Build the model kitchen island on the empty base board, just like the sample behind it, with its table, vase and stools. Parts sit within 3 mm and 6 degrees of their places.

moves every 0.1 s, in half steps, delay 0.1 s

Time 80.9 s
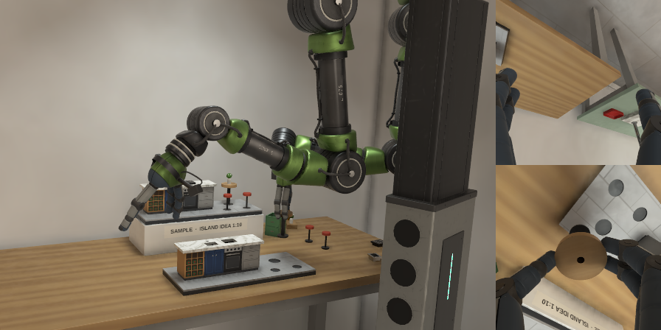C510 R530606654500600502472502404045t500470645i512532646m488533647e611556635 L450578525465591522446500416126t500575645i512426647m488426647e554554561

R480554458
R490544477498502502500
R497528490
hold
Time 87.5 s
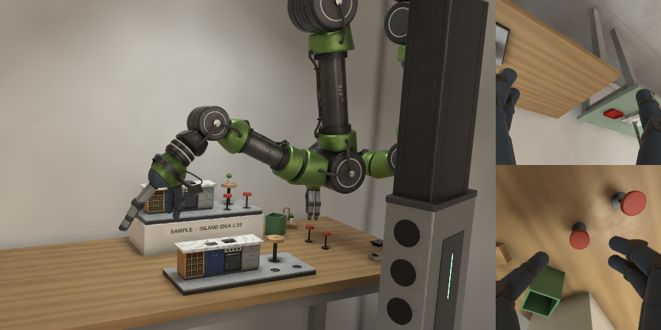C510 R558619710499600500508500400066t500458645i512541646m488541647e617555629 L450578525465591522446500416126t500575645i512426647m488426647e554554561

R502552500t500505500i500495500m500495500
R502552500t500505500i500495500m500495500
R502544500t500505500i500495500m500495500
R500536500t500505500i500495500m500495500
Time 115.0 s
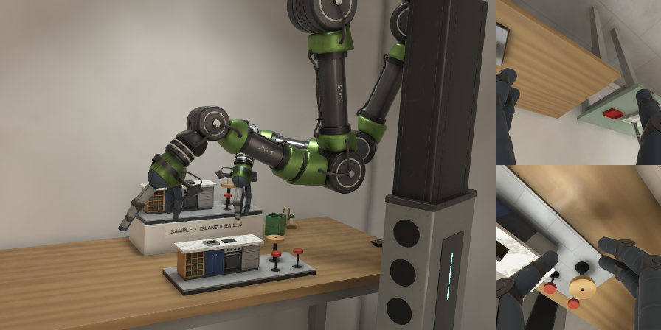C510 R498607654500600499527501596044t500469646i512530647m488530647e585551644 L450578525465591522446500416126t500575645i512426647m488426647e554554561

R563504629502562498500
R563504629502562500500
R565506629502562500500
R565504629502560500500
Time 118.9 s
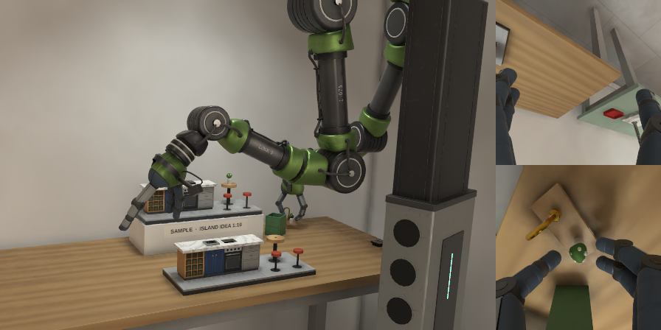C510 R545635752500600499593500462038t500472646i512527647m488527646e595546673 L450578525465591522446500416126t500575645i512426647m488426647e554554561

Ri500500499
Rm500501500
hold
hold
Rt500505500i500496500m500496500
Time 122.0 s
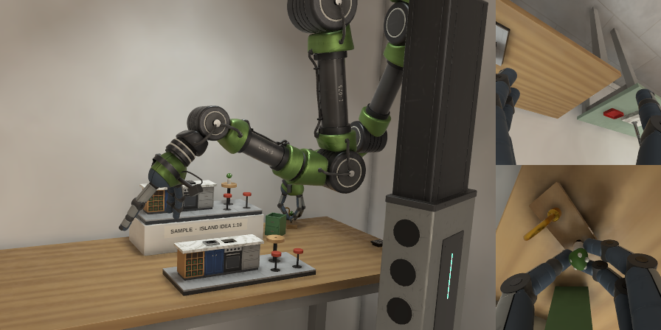C510 R545634752500600500593500464004t500488645i512514647m488504646e595546673 L450578525465591522446500416126t500575645i512426647m488426647e554554561

R489432431500462500500i500497499m500499500
R482436398500452498500i500496499
R479446371500446498500
R476458357500442498500
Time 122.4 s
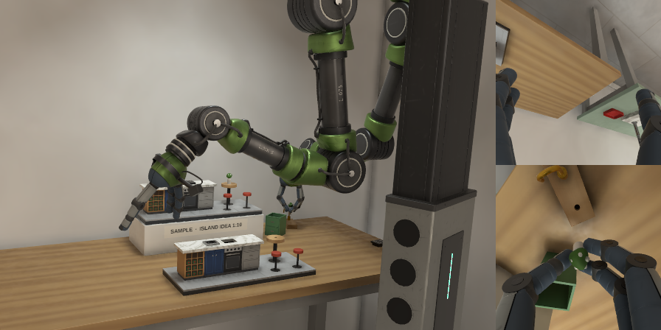C510 R542623740501600501599499485003t500488645i512514647m488504646e598550663 L450578525465591522446500416126t500575645i512426647m488426647e554554561

R477468351498442498500
R475474351498440498500
R475478351498440498500
R475480349498440498500
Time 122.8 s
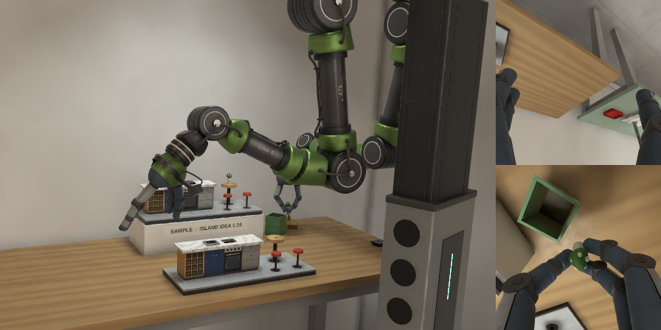C510 R538617715502600502598497520003t500488646i512513647m488504646e603554649 L450578525465591522446500416126t500575645i512426647m488426647e554554561

R475482349500440500500
R475482349500440500500
R475482349500440500500
R475480349498440498500
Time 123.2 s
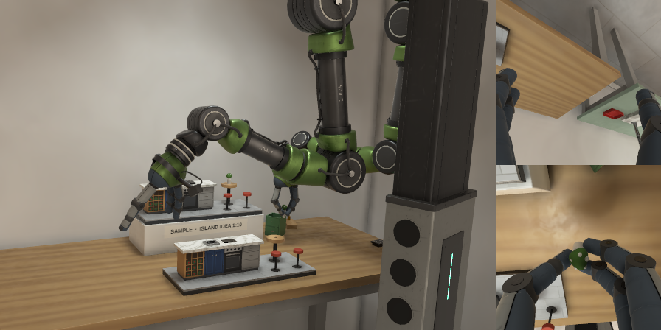C510 R534614690502600503585496552003t500488646i512513647m488504646e609556638 L450578525465591522446500416126t500575645i512426647m488426647e554554561

R475480349498442498500
R475482353498442500500
R476486357500444500500
R479492369498448500500
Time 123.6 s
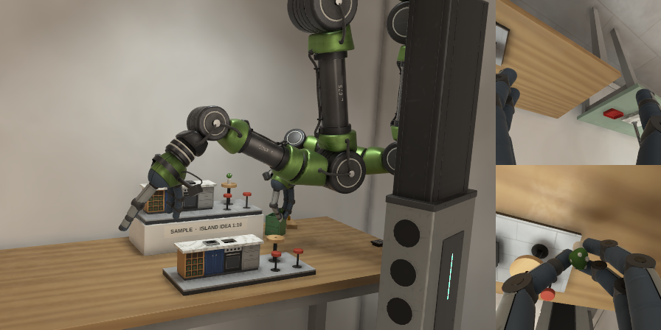C510 R529610665502600505562495578003t500488646i512513647m488504646e614556634 L450578525465591522446500416126t500575645i512426647m488426647e554554560

R481498386498456500500
R487508412498464500500
R490518439498474500500
R495520465500484502500
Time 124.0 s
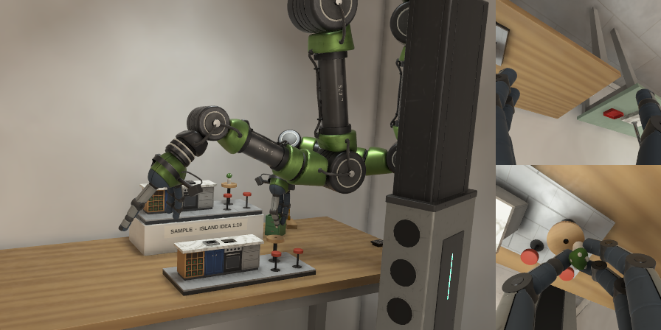C510 R526610647502600505541494591003t500488646i512513647m488504646e615556634 L450578525465591522446500416126t500575645i512426647m488426647e554554560

R498514484500492502500
hold
R502502498498498500500
hold
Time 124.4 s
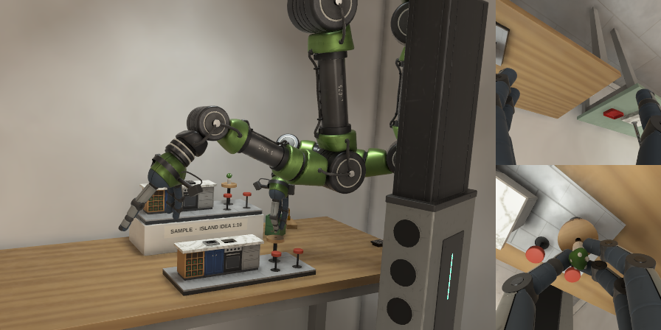C510 R525613643501600505536495593003t500488646i512513647m488504646e615556634 L450578525465591522446500416126t500575645i512426647m488426647e554554561

hold
R502504500
R504508500500500502500
R504514500
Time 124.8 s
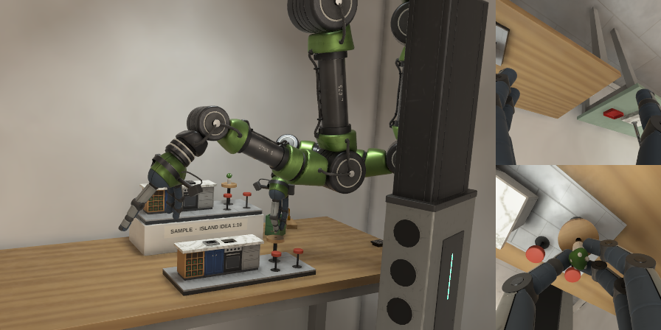C510 R525613643501600505535495593003t500488646i512513647m488504646e614556634 L450578525465591522446500416126t500575645i512426647m488426647e554554561

R504514500
R504514500
R502514500
R502514500
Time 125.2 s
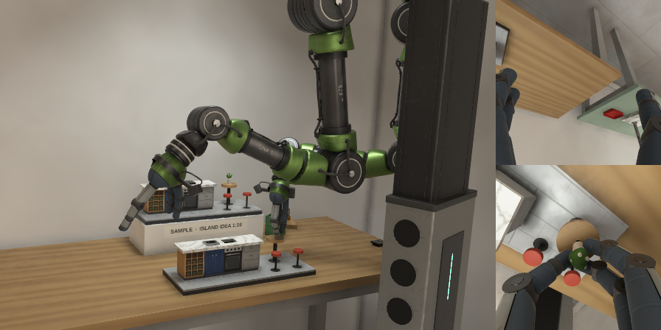C510 R526616644500600505535496593003t500488646i512513647m488504646e615556634 L450578525465591522446500416126t500575645i512426647m488426647e554554561

R502512500
R502508500
hold
hold
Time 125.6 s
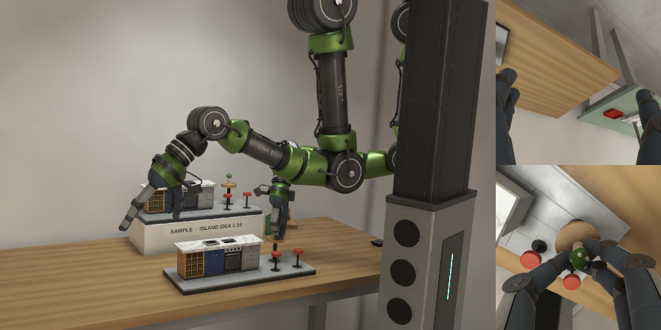C510 R526618644500600505535496593003t500488646i512513647m488504646e615556634 L450578525465591522446500416126t500575645i512426647m488426647e554554561

hold
R502500498500500502500i500497499
Rt500501500i500499500
Rt500499500i500501500m500501500
R502498500t500498500i500502500m500503500
Rt500496500i500504500m500504500
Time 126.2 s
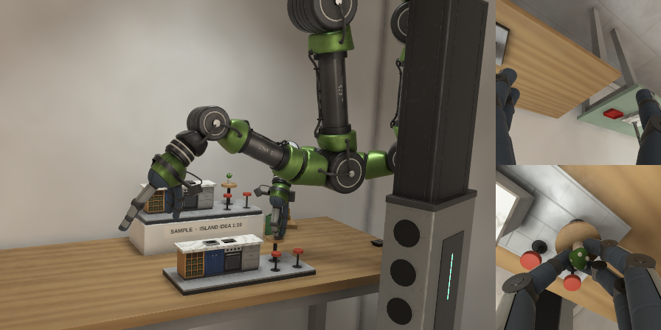C510 R526618644499600504535496593004t500488646i512514647m488504646e615556634 L450578525465591522446500416126t500575645i512426647m488426647e554554561

Rt500495500i500505500m500505500
Rt500489500i500511500m500517501
R502496500t500485499i500515499m500522500
R502480500t500488500i500510499m500519500
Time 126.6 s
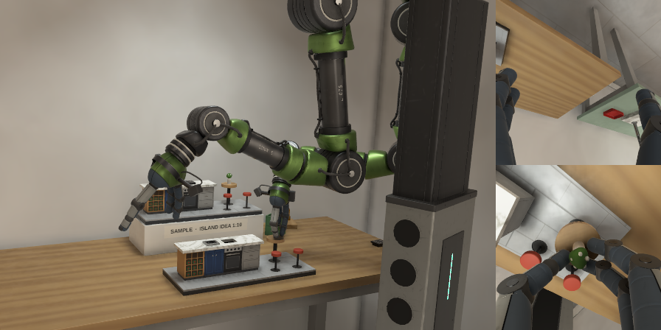C510 R526618644499600504535496593016t500482646i512520647m488510646e615556634 L450578525465591522446500416126t500575645i512426647m488426647e554554561

R502460500
R502440500500502500500i500501500
R503432506500506500500
R507442527498518500500
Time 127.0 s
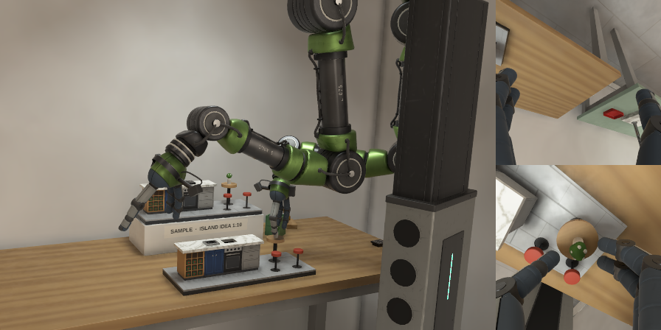C510 R526613644499600504536496593042t500470646i512529646m488529646e615556634 L450578525465591522446500416126t500575645i512426647m488426647e554554561

R510460555498530500500
R515482586498546500500
R517496610498556500500
R519506627500564500500
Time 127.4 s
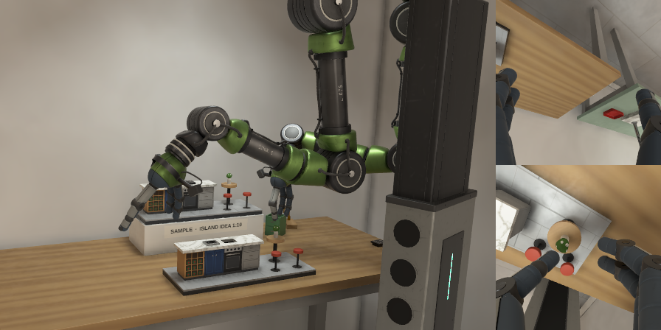C510 R527605651500600503549497587042t500470646i512529647m488529646e616556633 L450578525465591522446500416126t500575645i512426647m488426647e554554561

R521512635500568500500
R522514637500568500500
R522516637500570500500
R522516637500570500500
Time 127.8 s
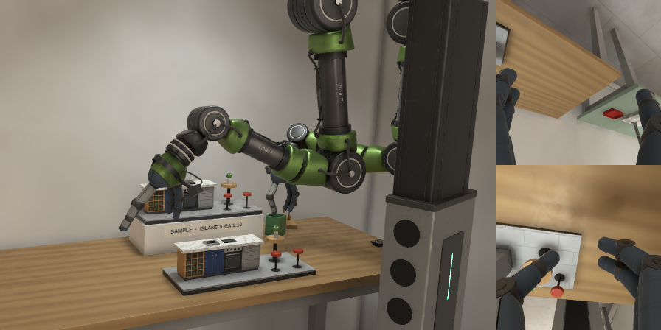C510 R530606673501600502579498562042t500470646i512529647m488529646e614556634 L450578525465591522446500416126t500575645i512426647m488426647e554554561

R520516639500570500500
R522514637502568500500
R522514639502568500500
R522514637502570500500
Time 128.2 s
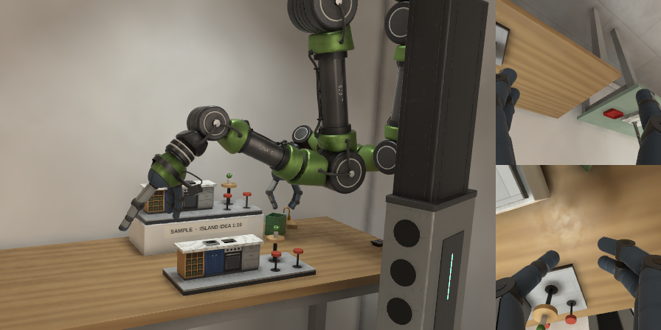C510 R533609697501600500597499525042t500470646i512529647m488529646e609556639 L450578525465591522446500416126t500575645i512426647m488426647e554554561

R520516637502570500500
R520514637502570500500
R520514639502570500500
R520514639502570502500
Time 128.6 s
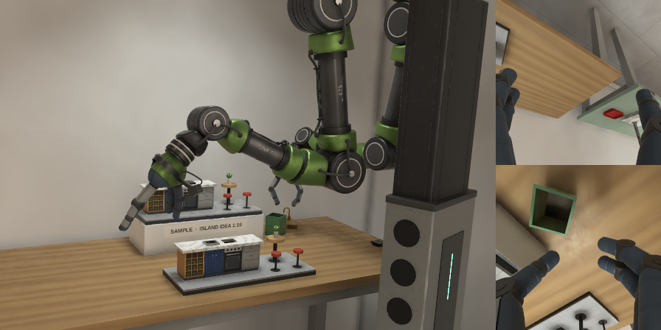C510 R537612720501600499599499485042t500470646i512529647m488529646e603554648 L450578525465591522446500416126t500575645i512426647m488426647e554554561

R520514637502568502500
R521514631502566500500
R520512623502562500500
R515510606502554500500
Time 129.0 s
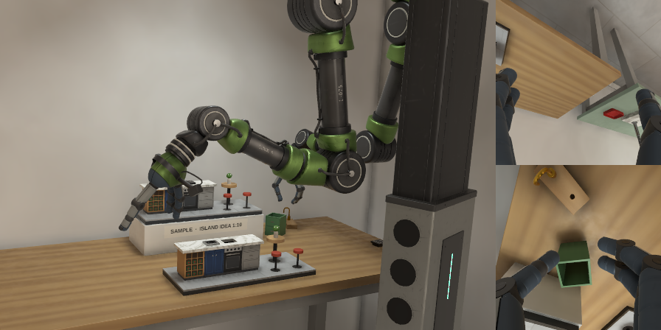C510 R540615744500600498585499447042t500470646i512529647m488529646e598551660 L450578525465591522446500416126t500575645i512426647m488426647e554554561

R513508590504546500500
R509506565504534500500
R507504547502524500500
R506500525502514500500
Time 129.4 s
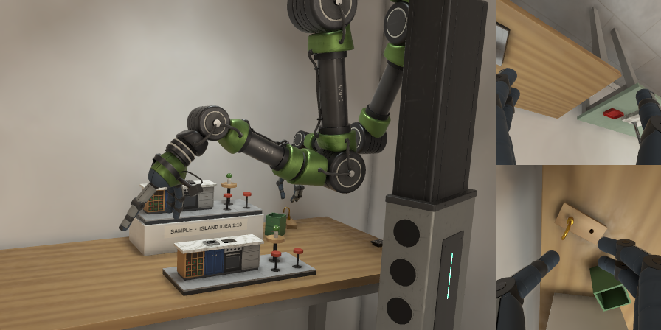C510 R542617760499600499566500425042t500470646i512529647m488529646e593546672 L450578525465591522446500416126t500575645i512426647m488426647e554554561

R503498512
hold
hold
hold
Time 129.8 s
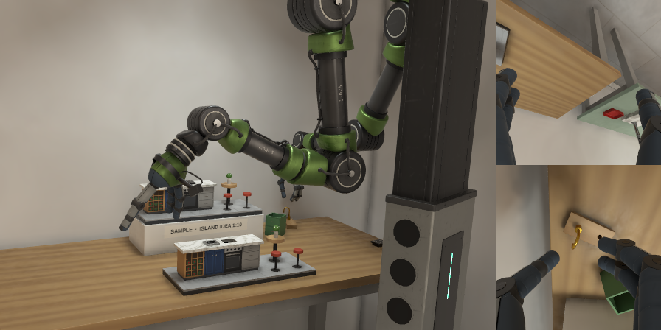C510 R543617764499600500561500421042t500470646i512529647m488529646e592545674 L450578525465591522446500416126t500575645i512426647m488426647e554554561

R500518498500498498500t500505500i500496500m500496500
R500538498i500495500m500495500
R500564498500498498500t500506500i500495500
R500576498t500502500i500499500m500499500
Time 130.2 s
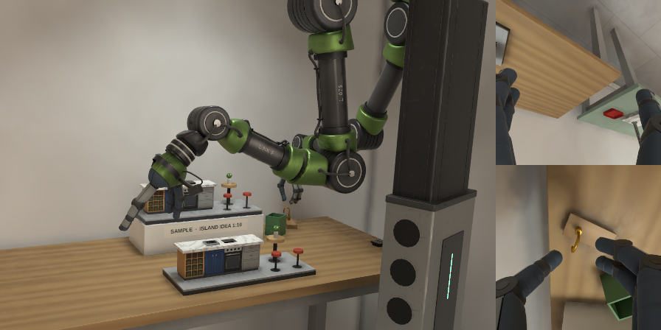C510 R543621764500600500562500421035t500474646i512526647m488526646e592544675 L450578525465591522446500416126t500575645i512426647m488426647e554554561

R502574496502498500500t500503499i500498500m500499500
R502562498t500501500i500498500m500498500
R502546498t500503500
R502534498t500502500
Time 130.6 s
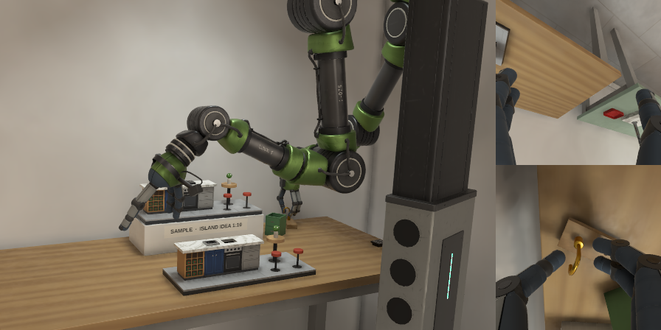C510 R543633764500600500563500422030t500477645i512524647m488524646e590541679 L450578525465591522446500416126t500575645i512426647m488426647e554554561

R502520498t500499500
hold
hold
hold
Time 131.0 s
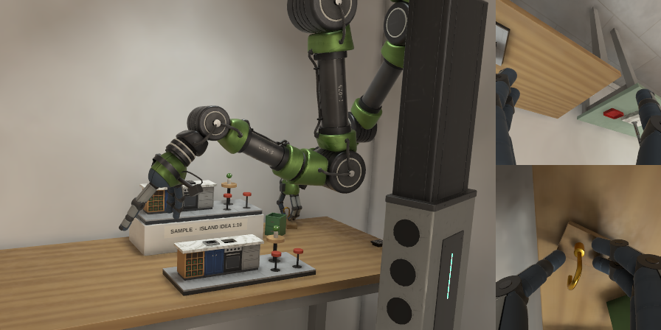C510 R543637764500600500563500422029t500476646i512523647m488523646e588539682 L450578525465591522446500416126t500575645i512426647m488426647e554554561

Rt500504500i500496500m500496500
Rt500505500i500495500
Rt500505500i500495500m500495500
Rt500505500i500495500m500495500
Rt500505500i500495500m500496500
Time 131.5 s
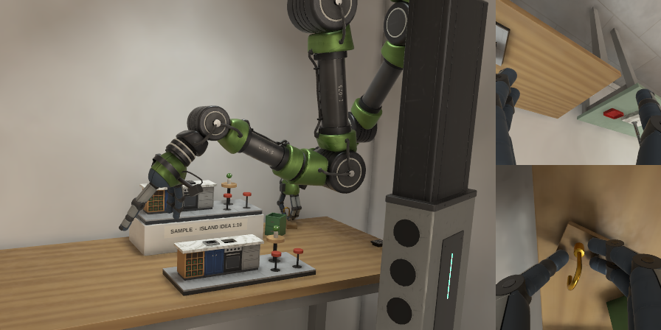C510 R543637764500600500563500422020t500481646i512518647m488519646e588539682 L450578525465591522446500416126t500575645i512426647m488426647e554554561

Rt500505500i500495500m500495500
Rt500505500i500495500m500495500
Rt500505500i500495500m500495500
Rt500505500i500495500m500495500
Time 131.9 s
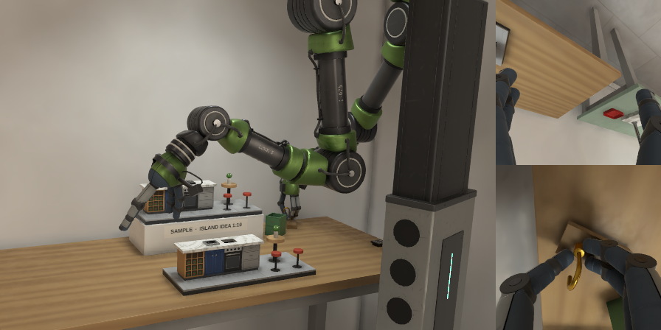C510 R543637764500600500563500422009t500487646i512513647m488513646e588539682 L450578525465591522446500416126t500575645i512426647m488426647e554554561

Rt500501500i500499500m500495500
Rm500495500
Rt500499499m500495500
Rt500503499i500497499m500499500
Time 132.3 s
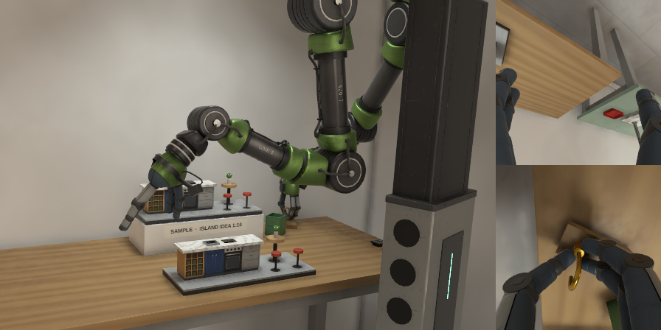C510 R543637764500600500563500422005t500488646i512512647m488508647e588539682 L450578525465591522446500416126t500575645i512426647m488426647e554554561

Rt500506498i500495498m500499499
Rt500507498i500494498m500498498
hold
R500496498
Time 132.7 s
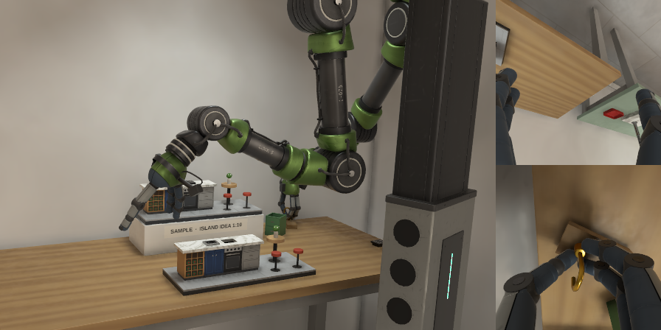C510 R543637764500600500563500422001t500490645i512512647m488505645e588539682 L450578525465591522446500416126t500575645i512426647m488426647e554554561

R500488498i500493498
R500476498
R500454496500494500500
R501434494500490500500
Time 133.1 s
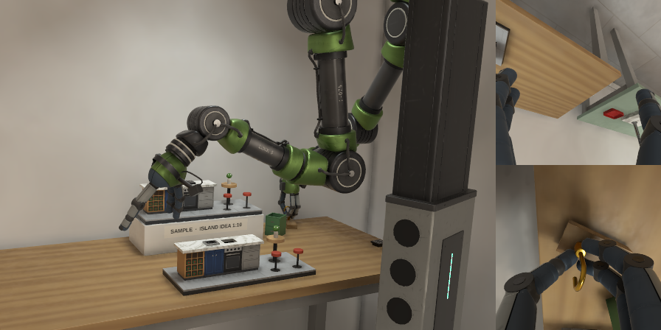C510 R543635764500600500563500422001t500491645i512512647m488505645e589540681 L450578525465591522446500416126t500575645i512426647m488426647e554554561

R499416490500482500500
R495404485500478498500
R492394479498474498500
R489388473498470498500
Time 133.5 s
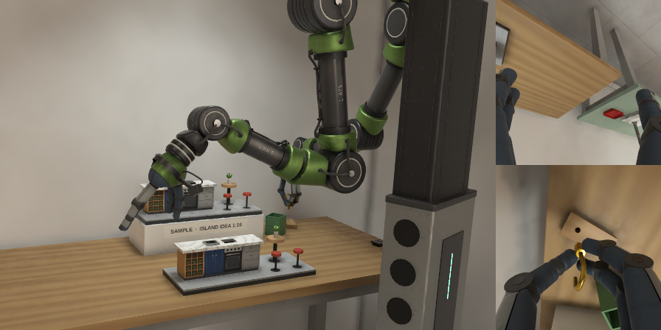C510 R542621762501600501570500429001t500491645i512512648m488505645e592544675 L450578525465591522446500416126t500575645i512426647m488426647e554554561

R484390462498470500500
R479398450498470500500
R472408437498470500500
R469416429498468498500
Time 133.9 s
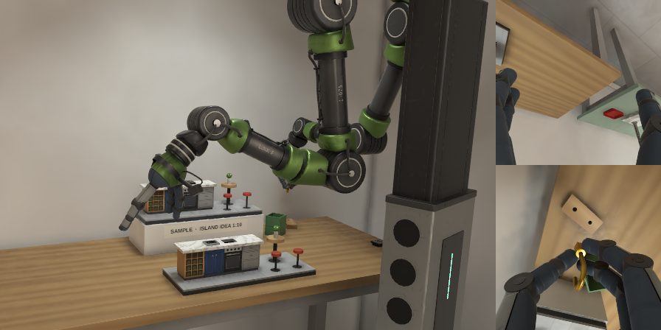C510 R539603756501600500582499442001t500491645i512512648m488505645e594547670 L450578525465591522446500416126t500575645i512426647m488426647e554554561

R466424420498468498500
R461432412498468498500
R456442401498468500500
R453450391498468500500t500503499i500492497
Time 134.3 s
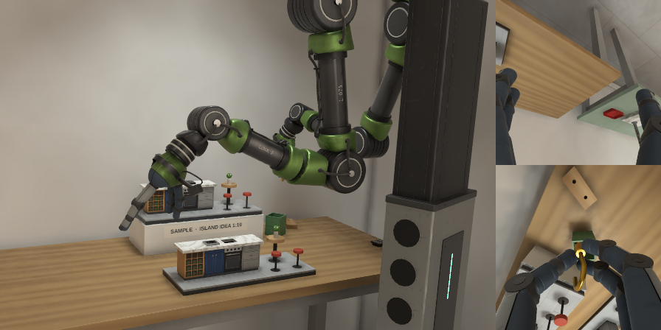C510 R533590742502600500591498459001t500491645i512512648m488505645e594549664 L450578525465591522446500416126t500575645i512426647m488426647e554554561

R448460382498466498500
R444470374498464498500
R441478367498462498500
R439486363500460500500
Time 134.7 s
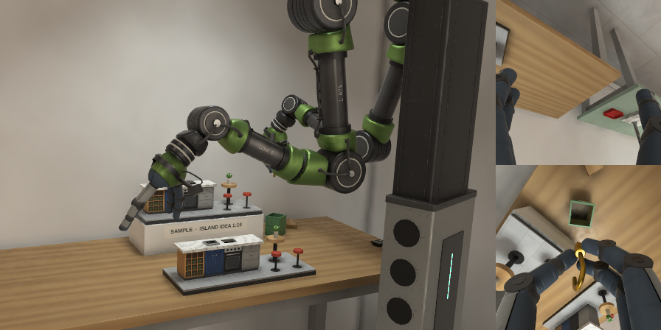C510 R524583722503600501598497478001t500490645i512512647m488505645e594551657 L450578525465591522446500416126t500575645i512426647m488426647e554554561

R438494361500460500500
R438502357498460500500
R438506355498460498500
R436510355498458498500
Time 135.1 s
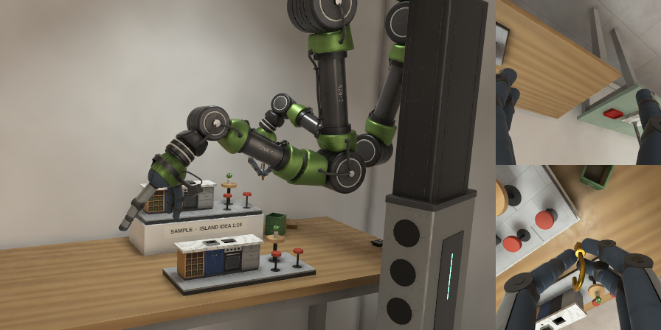C510 R513583698504600502600496502001t500490645i512512647m488505645e594553649 L450578525465591522446500416126t500575645i512426647m488426647e554554561

R436512357500458500500
R436514357498458500500
R436514355498460500500
R436514355500460500500
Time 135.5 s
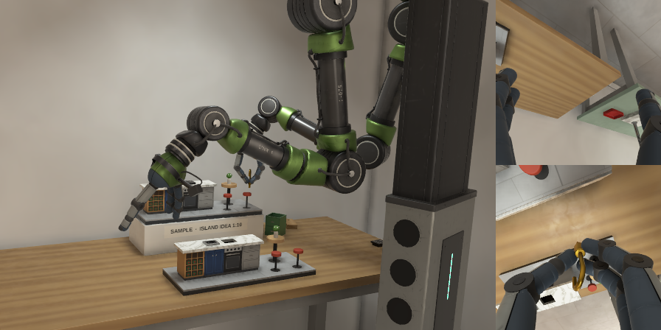C510 R501585674505600503596495526001t500490645i512512647m488505645e592553644 L450578525465591522446500416126t500575645i512426647m488426647e554554561

R436516355500458500500
R438516357500458500500
R438516357498458500500
R438516357500460500500
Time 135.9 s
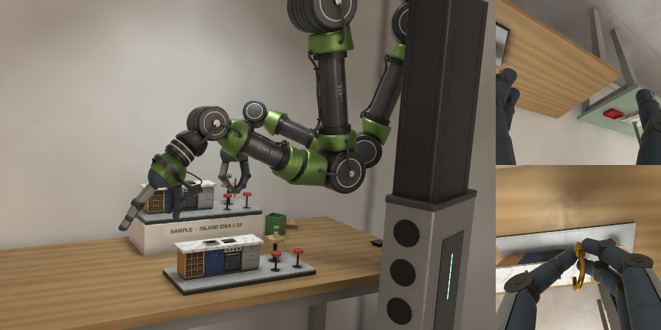C510 R490588649505600505587494549001t500490645i512512647m488505645e587552640 L450578525465591522446500416126t500575645i512426647m488426647e554554561

R438520359500460500500
R441526365500460500500
R450534382500464500500
R462546404500470500500
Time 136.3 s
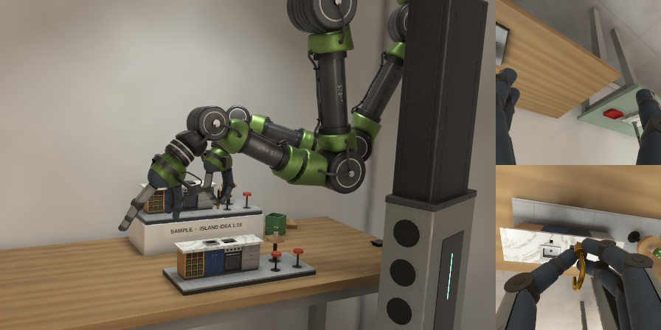C510 R479592625504600506573493568001t500490645i512512647m488505645e577549635 L450578525465591522446500416126t500575645i512426647m488426647e554554561

R476560439498478500500
R489570469498486502500
R499566492
R502552498
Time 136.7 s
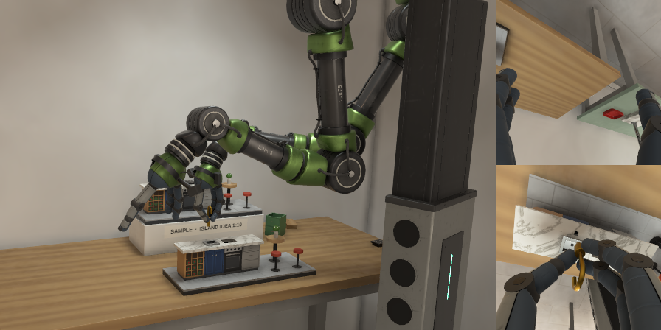C510 R475602615504600507564492577001t500490645i512512647m488505645e570546632 L450578525465591522446500416126t500575645i512426647m488426647e554554561

R502532500
R502514500
hold
hold
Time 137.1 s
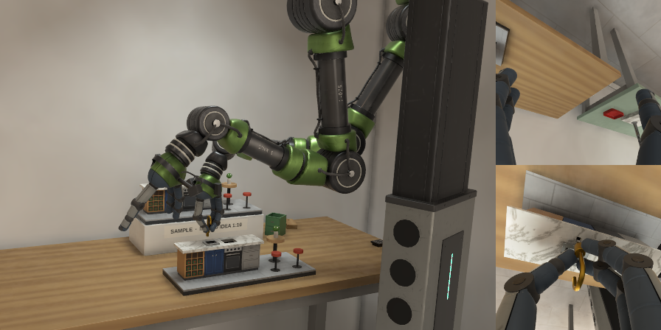C510 R475608615503600506563493577001t500490645i512512647m488505645e570546632 L450578525465591522446500416126t500575645i512426647m488426647e554554561

R504498500
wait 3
R504498502
hold
hold
R506504501502492500500
